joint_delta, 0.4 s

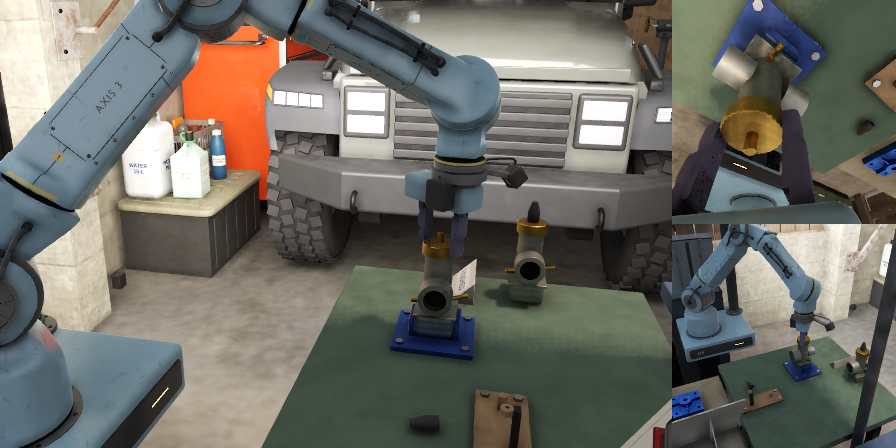R joints -43 37 -25 85 -4 73 123, 558 259 993, 0 0 -100, 78 -62 0, 45. Torso joints 488. Camera 583 -531 1300, -21 92 -34, 97 23 0

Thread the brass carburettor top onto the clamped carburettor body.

R427504389538566499811490
